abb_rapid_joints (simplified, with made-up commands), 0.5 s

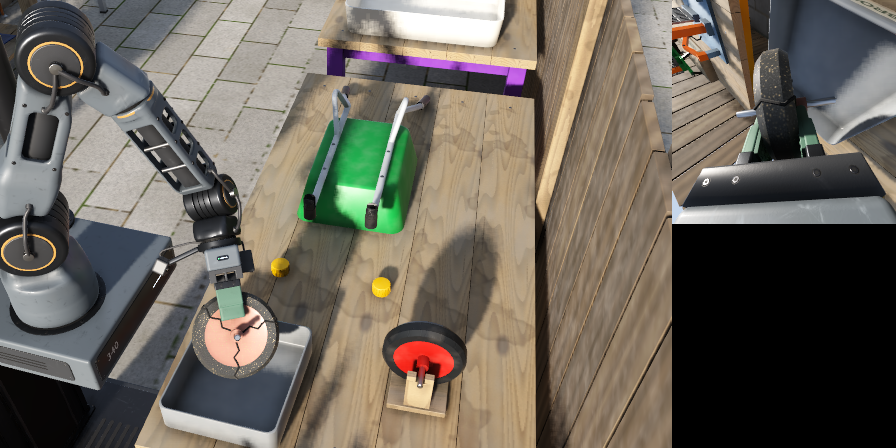R joints -31 15 142 -69 51 60, 371 29 157, 37 -62 -69, -34 60 -72, 30. Torso joints 463. Camera 722 -634 1026, -19 71 -68, 96 27 1
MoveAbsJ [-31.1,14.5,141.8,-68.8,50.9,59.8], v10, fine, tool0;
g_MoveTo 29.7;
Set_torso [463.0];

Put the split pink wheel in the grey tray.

MoveAbsJ [-32.4,19.2,141.5,-72.2,55.1,66.2], v40, fine, tool0;
g_MoveTo 18.5;
